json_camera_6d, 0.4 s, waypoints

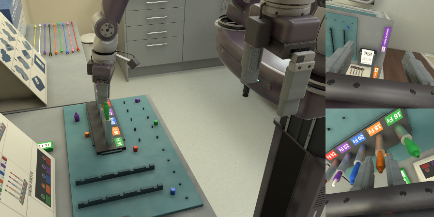R -179 -34 961, -11 84 54, -2 54 -84, 26. L 163 -29 491, -1 85 53, 30 51 -81, 94. Base. Camera 644, 1 -84 -54
{"right": {"position": [-0.179, -0.034, 0.961], "rotation": [0.994, 0.106, 0.040, -0.023, 0.538, -0.843], "gripper": 0.026}, "left": {"position": [0.163, -0.029, 0.491], "rotation": [0.954, -0.151, 0.258, 0.299, 0.509, -0.807], "gripper": 0.094}, "base": [0.000, 0.000, 0.000]}

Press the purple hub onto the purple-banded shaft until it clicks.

{"right": {"position": [-0.199, -0.086, 0.945], "rotation": [0.984, 0.156, -0.082, -0.153, 0.528, -0.836], "gripper": 0.026}, "left": {"position": [0.163, -0.029, 0.491], "rotation": [0.954, -0.151, 0.258, 0.299, 0.514, -0.804], "gripper": 0.094}, "base": [0.000, 0.000, 0.000]}
